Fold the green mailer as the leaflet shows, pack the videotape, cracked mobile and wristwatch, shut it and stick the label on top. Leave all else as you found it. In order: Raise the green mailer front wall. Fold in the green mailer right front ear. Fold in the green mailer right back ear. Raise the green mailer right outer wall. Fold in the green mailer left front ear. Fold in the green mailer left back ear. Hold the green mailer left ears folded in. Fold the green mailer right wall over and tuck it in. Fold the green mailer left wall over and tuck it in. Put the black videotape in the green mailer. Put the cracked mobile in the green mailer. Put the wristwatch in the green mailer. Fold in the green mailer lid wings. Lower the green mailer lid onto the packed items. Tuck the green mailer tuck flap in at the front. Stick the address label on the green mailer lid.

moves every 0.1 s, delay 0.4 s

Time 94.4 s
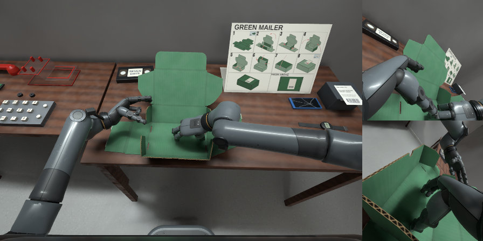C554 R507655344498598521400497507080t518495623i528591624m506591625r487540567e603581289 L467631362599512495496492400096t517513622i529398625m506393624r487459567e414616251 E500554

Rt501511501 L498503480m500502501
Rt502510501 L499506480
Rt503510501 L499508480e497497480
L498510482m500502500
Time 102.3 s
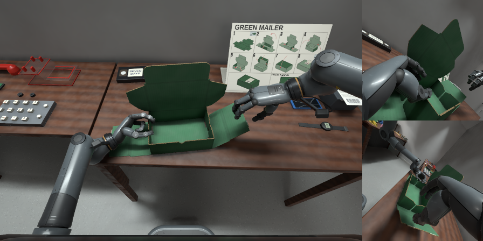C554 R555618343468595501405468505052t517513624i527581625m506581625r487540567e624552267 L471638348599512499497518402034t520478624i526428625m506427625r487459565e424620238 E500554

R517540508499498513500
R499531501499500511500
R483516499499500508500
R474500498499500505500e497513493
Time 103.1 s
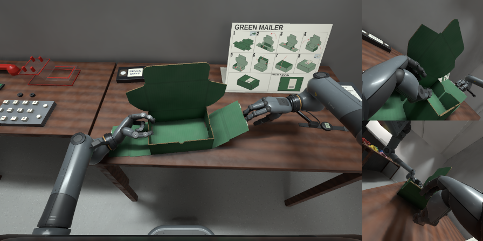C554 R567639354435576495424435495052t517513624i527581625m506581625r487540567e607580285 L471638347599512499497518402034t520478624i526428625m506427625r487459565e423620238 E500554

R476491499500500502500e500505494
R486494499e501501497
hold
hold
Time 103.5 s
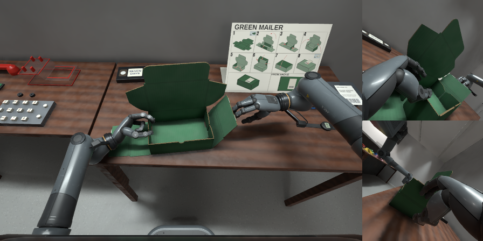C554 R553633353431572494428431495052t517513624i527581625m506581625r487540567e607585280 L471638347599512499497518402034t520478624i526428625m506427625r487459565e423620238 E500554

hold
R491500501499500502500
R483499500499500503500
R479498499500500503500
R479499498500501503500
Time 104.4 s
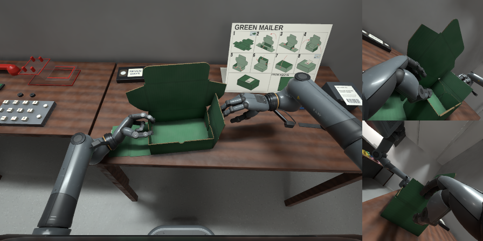C554 R542631351428569494431427495052t517513624i527581625m506580625r487540567e606588278 L471639347599512499497518402034t520478624i526428625m506427625r487459565e423620238 E500554

R491502500
Ri500502500
Ri500503500
hold
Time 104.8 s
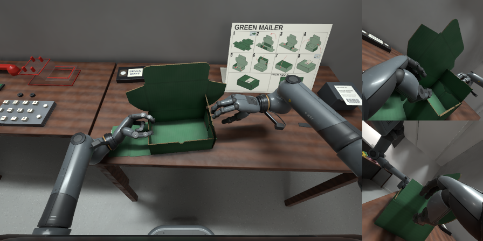C554 R534631351426567495433426496052t517513624i527580625m506581625r487540567e605591278 L471639347599512499497518402034t520478624i526428625m506427625r487459565e423620238 E500554

R497502501i500504500
R491506500
R485510500500500499500
R483514500500500495500i500503500
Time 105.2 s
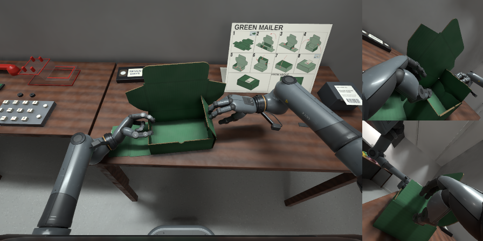C554 R532631350426567495433426496051t517513624i526579624m506581625r487540567e604590278 L471638347599512499497518402034t520478624i526428625m506427625r487459565e423620238 E500554

R484516500500500490500
R489514501501500486500i500501500
R493511502502500484500i500498500
R494508501504502483500m500499500e510484504
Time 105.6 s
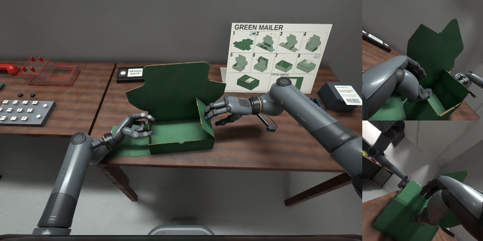C554 R528634350427568495432427495052t517512624i527582624m506581625r487540567e603592278 L471638347599512499497518402034t520478624i526428625m506427625r487459565e423620238 E500554

R494507500505503483500e513482501
R494506500507503484500e511484500
R494506499508504486500e510485499
R495506499509504486500m500499501
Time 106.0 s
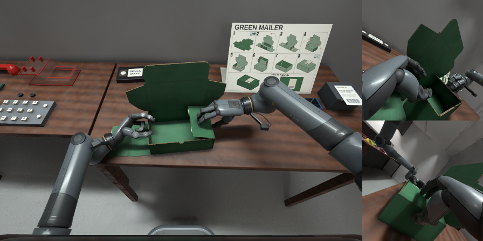C554 R525640350442582496419442494053t517512624i527582624m506582624r487540567e604589280 L471638348599512499497518402034t520478624i526428625m506427625r487459565e423620238 E500554

R496508499510503486500
R496508499510503487500
R496508499511503487500
R497509499512502487500i500499501
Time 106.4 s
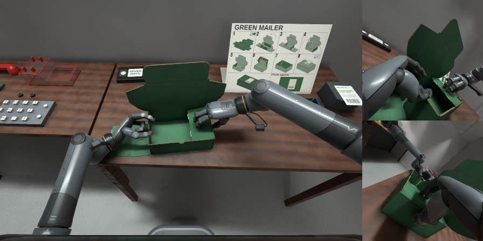C554 R523642350462592509407463493053t517512624i527581624m506581624r487540567e609582280 L471639348599512499497518402035t521478624i526428625m506427625r487459565e423620238 E500554

R497509499511501489500m500497500
R499507500509501493500m500494500
R502505500506501497500
R504504501504501498500m500494500
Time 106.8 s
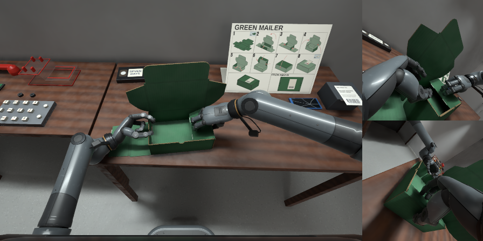C554 R522645349482595525402483493053t517512624i527582624m506580625r487540567e612576280 L471639348599512499497518402035t521478624i526428625m506427625r487459565e423620238 E500554

R504504502504501498500t501507499i500497499m500496498
R504504502504500498500m500497498r500500498
R505504501503500498500t500505500
R504503501t500505500i500496500m500496500r500500498
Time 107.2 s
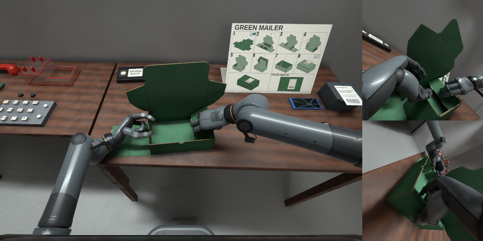C554 R523646349490593536401492493050t517512624i527581625m506576625r487540567e613576279 L471639348599512499497518402035t521478624i526428625m506427625r487459565e423620238 E500554

R504503502500500499500
R504502502500500498500r500500499
R504501502
R504501502500500498500t500503500i500495500m500494499
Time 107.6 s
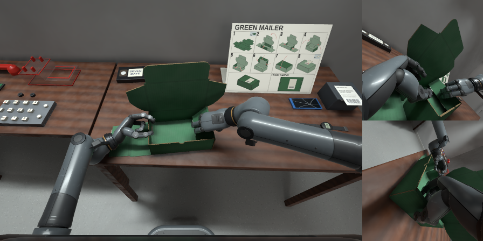C554 R524647349492591541400495493043t517518623i527580624m506574624r487540565e614576277 L471639347599512499497518402035t521479624i526428625m506427625r487459565e424620238 E500554

R503501502
R502501502t500503500m500494499
Rt500503499i500496499m500494499
R500501501t500503499i500496499 L500501501500500500500
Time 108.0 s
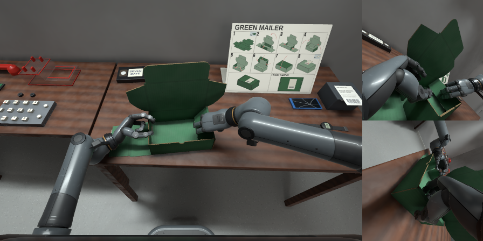C554 R526648349494591541400497492038t517521623i526578625m506573625r487540564e614576277 L471639347599512499497518402035t521479624i526428625m506427625r487459565e424620238 E500554

Ri500496500m500495499
Rt500502500m500496499
Rt500503500i500497500m500496499 Lt497501500
Rt500505500i500497500m500495499r500500499
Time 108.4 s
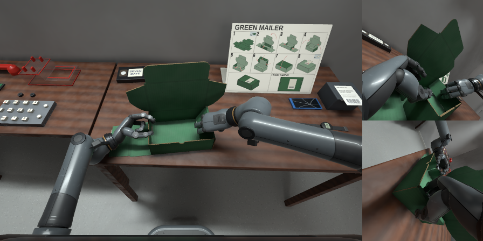C554 R526648349495591541400498492030t517525623i526573624m506569625r487540564e614576277 L471639347599512499497518402035t521479624i526428625m506427625r487459565e424620238 E500554

Rt500506499i500496499m500494498
Rt500507499i500495499m500493498
R501500501t501508498i500495499m500493498r500501499 L499504500499500500500
R504500501500500498500t501509498i500496499m500493498r500501498 L498507499
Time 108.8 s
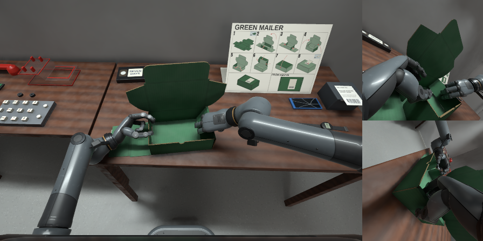C554 R526648349495591541400498492026t517526623i526571625m506567624r487540564e614576277 L471638347599511499497518402035t520479624i526428625m506428625r487459565e424620238 E500554

R505500500t501510498i500496499m500493498 L498508498498500500500
R503501500t501508498i500495499m500492498 L498508499
R501502501500501502500t501507498i500495499m500491497r500500499
R501501501500501506500t501508498i500495500m500490497
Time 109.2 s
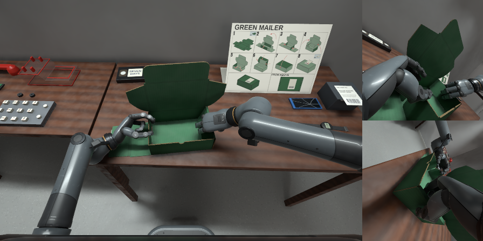C554 R526648349495591541400498492021t517529622i525567624m506564624r487541563e614576276 L471638347599511499497518402036t520479624i526428625m506428625r487459565e423620238 E500554

R501499501499500509500t501509498i500496500
R501499501499500509500t502510497i500496499m500491497
R501500502499500510500t502512497i500495499m500490496
R501500501499500510500t502513496i500495499m500489496
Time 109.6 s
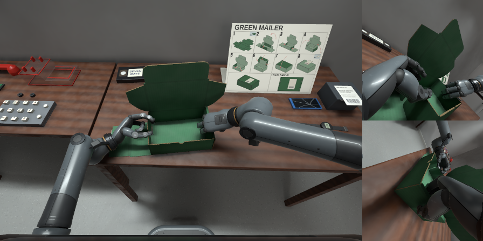C554 R528648349495591541400497493010t517535621i525562623m506560624r487541561e614576276 L471639347599511499497518402035t520478624i526428625m506427625r487459565e423620238 E500554

R501499501499500508500t502514496m500488495
R500500502500500504500t503516495i500494498m500486494r500500499
Rt503517494i499493498m500485493
Rt503518493i499492497m500484492
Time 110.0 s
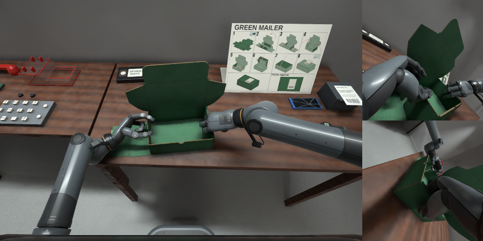C554 R528648349482590540402483493005t517537621i525558623m506559624r487541561e616574275 L471639347599511499497518402035t520478624i526428625m506427625r487459565e423620238 E500554

Rt504519492
R499502501500500498500t504520492i499492497r500501499 L500507500498498500500
R498504501500500492500t504518493i499493497r500501498 L501504499499495500500
R497505501500500487500t503513496i500496499m500488494r500501498 L502502499499492500500
R496506500501500485500t503510497i500498499m500490495r500501498 L503500499499490500500
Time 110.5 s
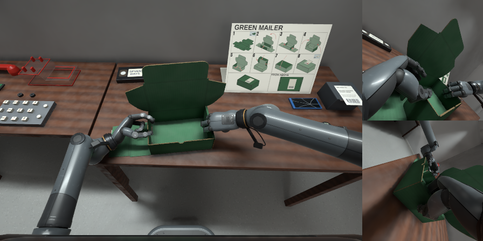C554 R528648349477589540403478493004t516537622i524557623m506559625r487541560e616574274 L471639347599511499497518402035t520478624i526428625m506427625r487459565e423620238 E500554

R497507500501501488500t502508498i500499500m500491496 L503498499499491500500
R499507500500501494500t502507498i500500501m500493497
Rt502506499i500501501m500494498 Lt499501500i500499500m500499500r500500501
R500506501t502505499m500495498 Lt499500500
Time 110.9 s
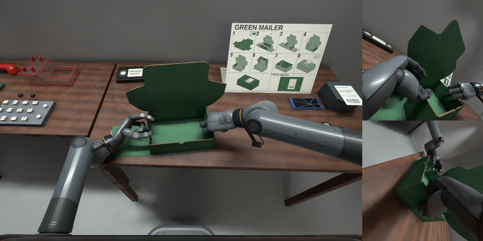C554 R528648349486590540401488492004t517537622i524557623m506558625r487542558e616573276 L471638347599512505503518402035t520478624i526428625m506427625r487459565e425620234 E500554

hold
Rt501505499m500497499
hold
Ri500501500
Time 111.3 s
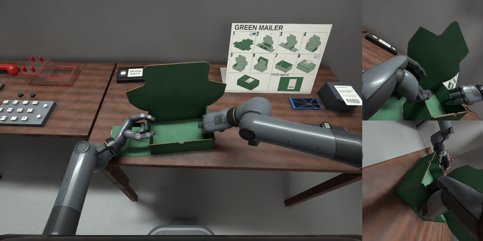C554 R527649349496591542400499492006t517535623i524558624m506556624r486543557e614574277 L472638347598512513511517402036t518480624i526428625m506428625r487459566e427620230 E500554

hold
L499502501t499500500
R501504500
Lt498500500
Rr500499501
Rm500498500
hold
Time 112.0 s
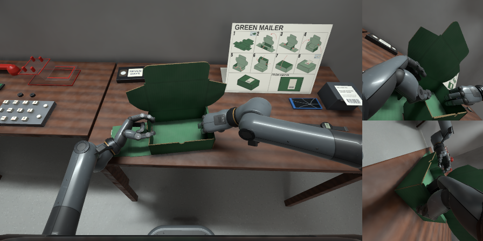C554 R527649349496591542400499492007t517534623i525559624m506556624r486543557e614575277 L472638347598512513511517402036t518479624i526427625m506427625r487459566e427620230 E500554

L500500501
L501499501t497499500
hold
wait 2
L500499501
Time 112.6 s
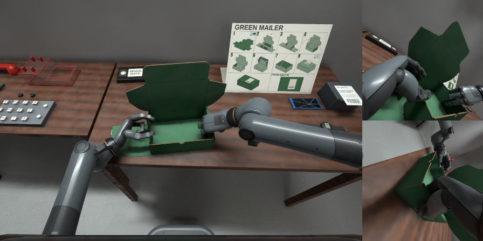C554 R527649349496591542400499492007t517534623i525559624m506557625r487542558e614575277 L472638347598512513511517402036t517480624i526427625m506427625r487459566e427620230 E500554

L500497501
Lt501500500
L500499500
hold
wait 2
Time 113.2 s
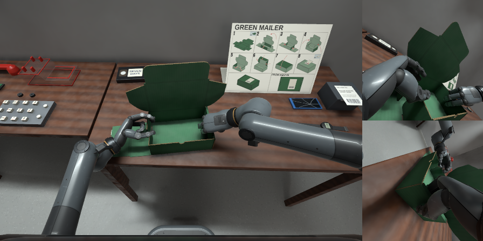C554 R527649349496591542400499492007t517534623i525559624m506557625r487542558e614575277 L472637347598512513511517402036t515479624i526427625m506427625r487459566e427620230 E500554

hold
hold
Rt502506499i500499500m500495499 L499499500
Lt501501500
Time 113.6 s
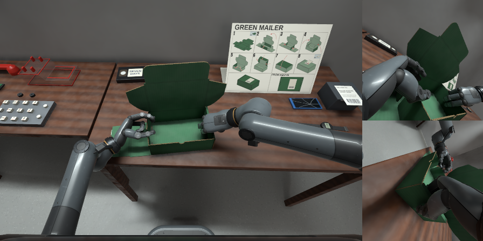C554 R527649349496591542400499492007t517534623i525559624m506557625r487542558e614575277 L472637347598512513511517402036t516479624i526427625m506427625r487459566e427620230 E500554

L500500500
hold
hold
R501506500
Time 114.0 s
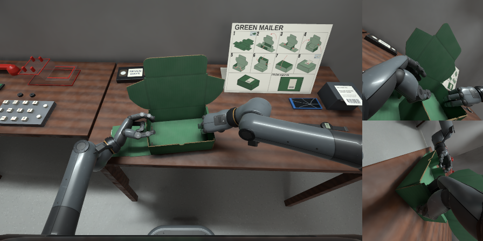C554 R527650349496591542400499492007t517534623i525558624m506557625r487542558e614575277 L472636347598512513511517402036t516479624i526427625m506427625r487459566e427620230 E500554

R501508500
R501510500
R501511500
R502513499
R502515499
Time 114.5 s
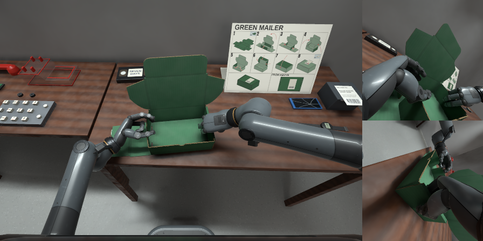C554 R527650349496591542400499492006t517534624i524558624m506556625r487542558e614575277 L472636347598512513511517402037t517480624i526427625m506427625r487459566e427620230 E500554

R503517499498501499500t500506498m500496498
R503519499
hold
hold
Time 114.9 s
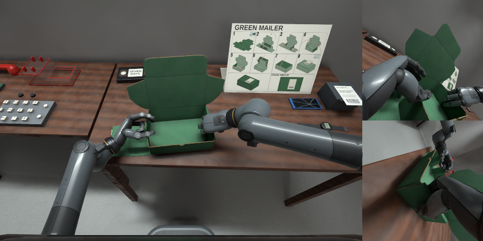C554 R527650350496590543400499492007t518534624i524558624m506556625r486543556e614576278 L472636347598512513511517402037t517480624i526427625m506427625r487459566e427620231 E500554

hold
R504519498
R504520498
hold
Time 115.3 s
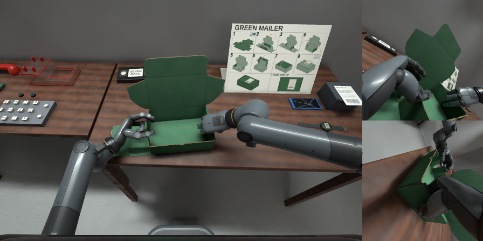C554 R527651351497590544400500492007t517532624i524558624m506554624r486543555e614577278 L472636347598512513511517402037t517480624i526427625m506427625r487459566e427620231 E500554

hold
hold
R504513498t501509498i500499500m500497499 L500494503497501503500
R504509498t501513496i500497499m500495498 L498486503495503506500
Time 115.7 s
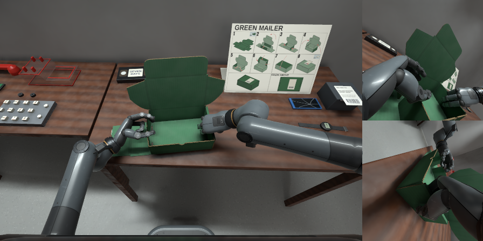C554 R527651351497590544400500492008t517532624i524558624m506554624r486543555e614577278 L472636347598512513511517402037t517480624i526427625m506427625r487459566e427620231 E500554

R504509498t501514496m500494497r500500502 L494483500495505509500
R503509498t502514496i500497499m500493497 L488483497496506512500
L483486494498508514500
Rr500500501 L480489494500509515500t500502500i500498500m500498500
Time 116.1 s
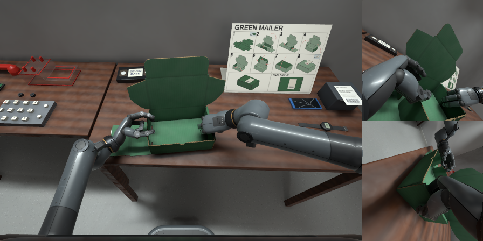C554 R527651350497590543400500493007t517532624i524557624m506554624r486543555e614577278 L472634347598515511509515402037t517480624i526427625m506427625r487459566e425620230 E500554

L479492494501510515500t500508500i501492500m500492500
L481493495503511514500
L484495497505512512500
L486497498507512511500
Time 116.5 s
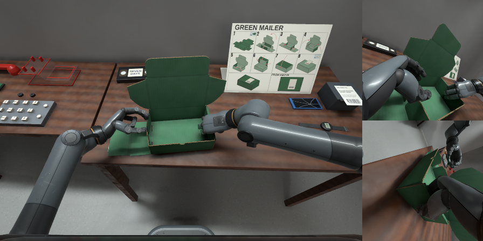C554 R527651350497590543400500493005t516533623i524555623m506555625r486543555e614576277 L466628345594533501497511401037t517480624i526427625m506427625r487459566e413615231 E500554

L487499499508512510500
L487500500509512510500
L488500500509512510500
L488500500509512510500
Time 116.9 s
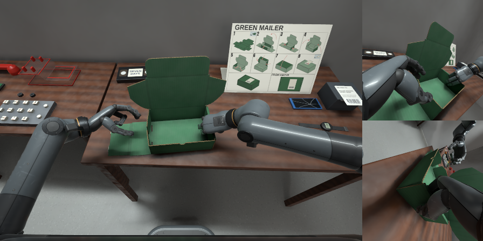C554 R527651350497590543400500493005t516533623i524555623m506555625r486543555e614576277 L458626342585552488478515404052t517487624i527419625m506419625r487459566e403610235 E500554

L489500499509513510500
L489500499508513510500
L489500499508512510500
L488501499509512510500
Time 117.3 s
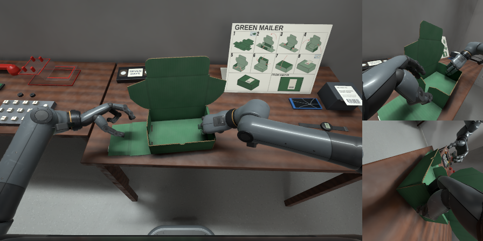C554 R527651350497590543400500493005t516533623i524555623m506555625r486543555e614576277 L452626341573566482459523412052t517488624i527419625m506419625r487459566e398607240 E500554

L488501499510512509500
L488502499510512508500
L488504498511512506500
L487505498512512505500
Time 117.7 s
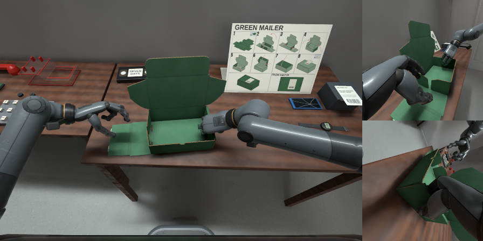C554 R527651350497590543400500493005t516533623i524555623m506555625r486543555e614576277 L446627340559578480439526425052t517488624i527419625m506419625r487459566e394604245 E500554

R503509498498500502500 L487507497513512503500
R504508498498500504500 L487508497513512501500
R504508498498501505500 L487509497513511499500
R504508499497501505500 L487510497513511498500
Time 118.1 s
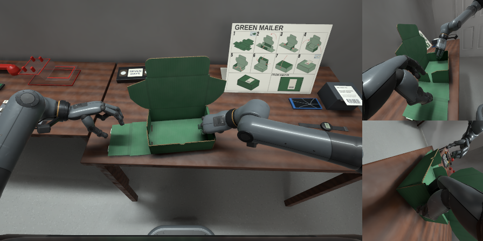C554 R527651350497590543400500493005t516533623i524555623m506555625r486543555e614576277 L441628339548586483426529440052t517488624i527419625m506419625r487459566e392602247 E500554

R504508498497500505500e501495502 L486511496514511497500
R503508498498500505500e501496501 L487514497514511496500
Re500499500 L489522497512509497500
R502508498 L492530498509508498500
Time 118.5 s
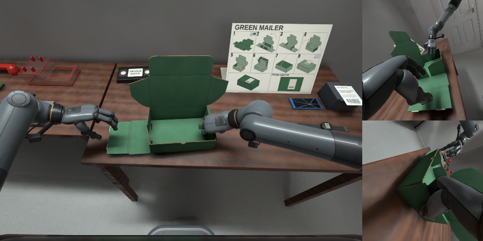C554 R528651350492590542400495493005t516533623i524555623m506554625r486543555e615575277 L434632338544589495416540463052t517488624i527419625m506419625r487459566e392602247 E500554

L499534499505505498500
L506532501
L514522502
L519510503500500501500
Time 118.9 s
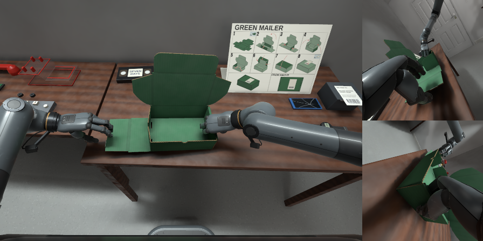C554 R528651350487590542401489492005t516533623i524555623m506554625r486543555e615573277 L429639336549587505414549484052t517488624i527419625m506419625r487459566e395604247 E500554

R502508498498501501500 L521504503
R502509498498501500500 L520502503
R501509498498500497500 L512501502
R500509498499500495500 L504501501
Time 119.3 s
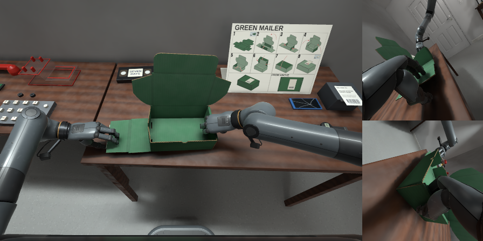C554 R528651350487590542401489492005t516533623i524555623m506554625r486543555e615573277 L433651337551586506415551488052t517488624i527419625m506419625r487459566e399607249 E500554

R500509498499501496500
Lt499500500
L501501501
hold
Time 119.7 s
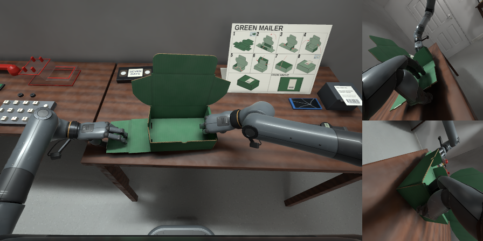C554 R528651350490590542401492492005t516533623i524555623m506555625r486543555e615573278 L439651337550586506414550488052t517487624i527419625m506419625r487459566e401609249 E500554

hold
R500509498498500497500
R499509498499500494500 L500500502
R499509498499501492500 L500494506500500501500
R499509498499501492500 L501486511500500502500t500501499
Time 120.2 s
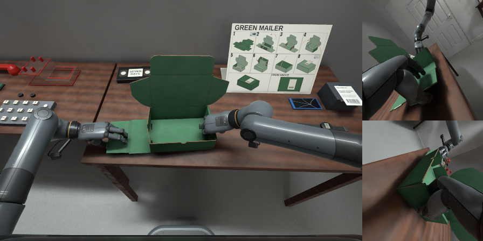C554 R528651350492590542400495493005t516533623i524555623m506554625r486543555e615574278 L439651337550586506414550488052t517487624i527419625m506419625r487459566e401609249 E500554

R499509498499501492500 L503480512500500504500
R499509498499501492500 L506476510499500505500
R500508498499500495500 L513469508499500506500t500499500
R500507498499500498500 L520464506499500506500
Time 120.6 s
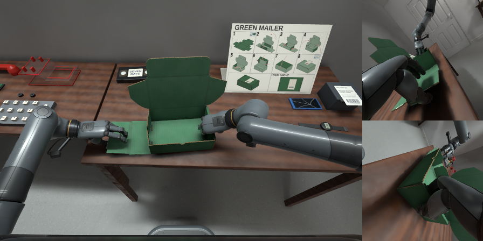C554 R527651350500590543400503493005t516533623i524555623m506554624r486543555e614575278 L439649339549587506414550488052t516488624i527419625m506419625r487459566e401609250 E500554

L528463504499500505500
L535463504499500504500
L541468505499500504500t500497501
L544475506500500503500
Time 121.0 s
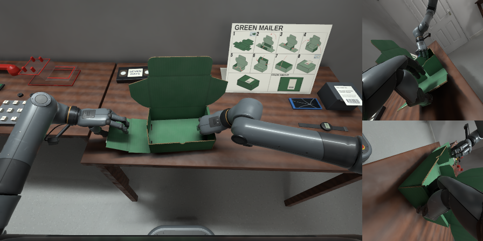C554 R527652350508590544401512493005t516533624i524555623m506553624r486543556e612577280 L443638342542591506410542488054t517489623i527419625m506419625r487459566e398606253 E500554

L545483506500500503500
L544489505499500503500t500497500
L536494505500500502500t500497500
L526495504500500501500
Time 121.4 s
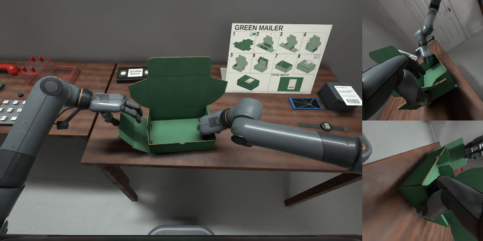C554 R527652350508590544401512493005t516533624i524555623m506553624r486543556e612578280 L456624344536593504408536487054t517489623i527419625m506419625r487459566e397604258 E500554

L509490502500500499500
L493484500501500496500
L477485498501500494500t500498499
Rt504514496 L465490496501500493500
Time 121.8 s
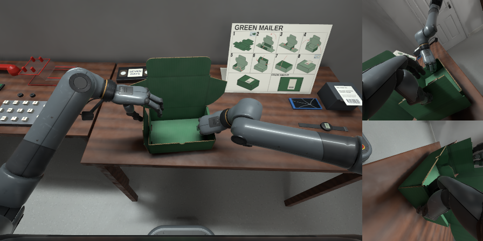C554 R527652350508590544401512493005t516533624i524555623m506553624r486543556e612578280 L475618345532595504406532488052t517487624i527419625m506419625r487459566e401605266 E500554

L458503496501500494500t500500499
L455514496500500495500t500502500
L453519495500500496500
L452520495500500496500
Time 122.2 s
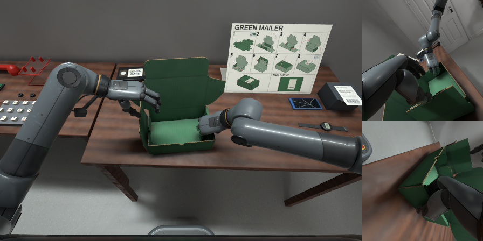C554 R527652350508590544401512493005t516533624i524555623m506553624r486543556e612578280 L470612345537593505408538488050t517486624i527419625m506419625r487459566e400604266 E500554

L453519495500500496500
L453519496500500496500
L457521496501500495500
L462522496501500495500
